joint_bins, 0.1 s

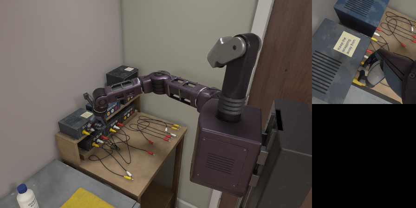R joints 87 31 -99 72 79 -71 156, 633 -142 960, 42 51 -75, -15 -77 -62, 2, tips 15 28 91, 15 48 93, 6 38 53, -8 36 47, -18 35 42. Torso joints 706. Base. Camera 56 538 1619, 30 -80 -51, -93 -37 3

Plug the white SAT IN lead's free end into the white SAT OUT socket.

128 128 128 128 128 128 128 36 128 125 128 128 133 127 128 127 130 128 128 129 128 128 128 128 128 128 128
